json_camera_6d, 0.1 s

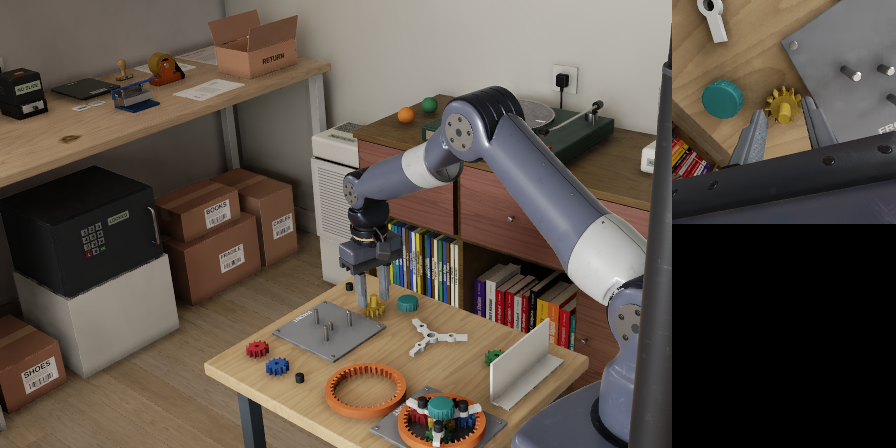R 71 137 1663, 7 91 42, -84 28 -46, 38. Base. Camera 1670, -7 -90 -43
{"arm": {"position": [0.071, 0.137, 1.663], "rotation": [0.531, 0.321, -0.784, -0.844, 0.277, -0.458], "gripper": 0.038}, "base": [0.000, 0.000, 0.000]}

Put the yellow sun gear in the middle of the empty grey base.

{"arm": {"position": [0.071, 0.139, 1.664], "rotation": [0.531, 0.321, -0.784, -0.844, 0.277, -0.458], "gripper": 0.038}, "base": [0.000, 0.000, 0.000]}
